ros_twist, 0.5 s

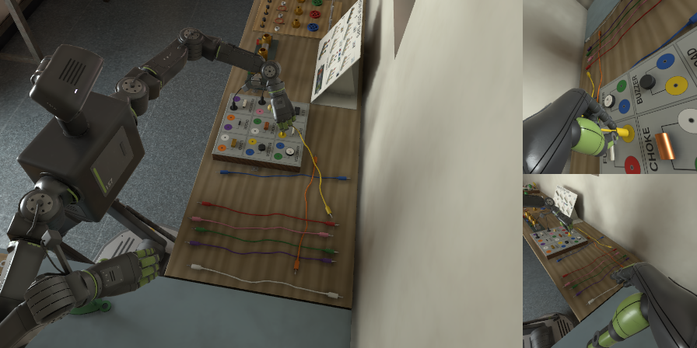R 321 -281 378, -31 39 -87, 77 64 1, 96, tips 15 -12 123, 21 106 124, 4 106 125, -13 107 122, -28 104 102. L 459 484 82, 21 11 -97, -50 86 -1, 0, tips 13 -38 124, 16 -54 125, 6 -44 69, -10 -40 61, -21 -40 55. Base. Camera 713 -546 1247, -18 56 -81, 94 34 2

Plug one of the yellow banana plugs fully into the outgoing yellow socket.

right_twist: {linear: {x: -0.002, y: -0.001, z: 0.000}, angular: {x: 0.00, y: 0.00, z: 0.00}}
right_gripper: {position: 0.096}
right_thumb: {thumb_x: 0.000, thumb_y: 0.000, thumb_z: 0.000}
right_index: {index_x: 0.000, index_y: 0.000, index_z: 0.000}
right_middle: {middle_x: 0.000, middle_y: 0.000, middle_z: 0.000}
right_ring: {ring_x: 0.000, ring_y: 0.000, ring_z: 0.000}
right_little: {little_x: 0.000, little_y: 0.000, little_z: 0.000}
left_twist: {linear: {x: -0.002, y: 0.000, z: -0.015}, angular: {x: 0.00, y: 0.00, z: 0.00}}
left_gripper: {position: 0.000}
left_thumb: {thumb_x: 0.000, thumb_y: 0.000, thumb_z: 0.001}
left_index: {index_x: 0.000, index_y: 0.000, index_z: 0.001}
left_middle: {middle_x: 0.000, middle_y: 0.000, middle_z: -0.009}
left_ring: {ring_x: 0.000, ring_y: -0.002, ring_z: -0.008}
left_little: {little_x: -0.001, little_y: 0.000, little_z: -0.005}
cmd_vel: {linear: {x: 0.000, y: 0.000}, angular: {z: 0.000}}
